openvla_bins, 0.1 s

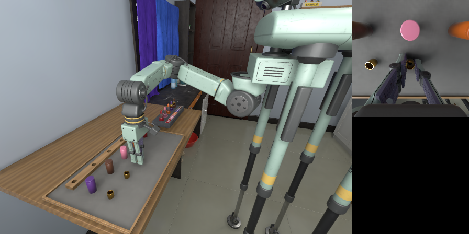R -135 146 598, -1 90 43, 33 -40 85, 16. Base. Camera 419, 1 -90 -43

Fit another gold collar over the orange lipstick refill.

128 125 127 128 128 128 22 128 128 128
